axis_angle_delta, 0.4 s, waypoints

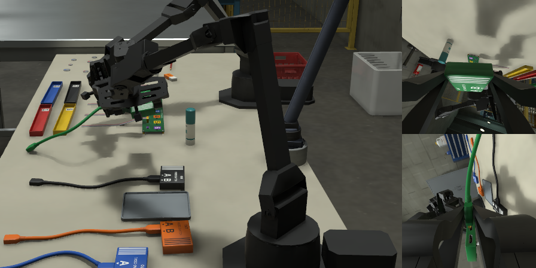R 434 -3 135, -25 96 -12, -20 -17 -97, 10. L 346 49 147, -11 -80 -59, 98 1 -20, 55. Camera 191 1397 618, 1 -93 -37, -100 -2 1

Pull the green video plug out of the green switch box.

right position: -0.3 0.6 -0.1; rotation: 0.13 0.04 0.99 1.1; gripper: 0.0
left position: 0.8 0.4 0.0; rotation: 0.03 -0.17 0.99 1.4; gripper: 4.5
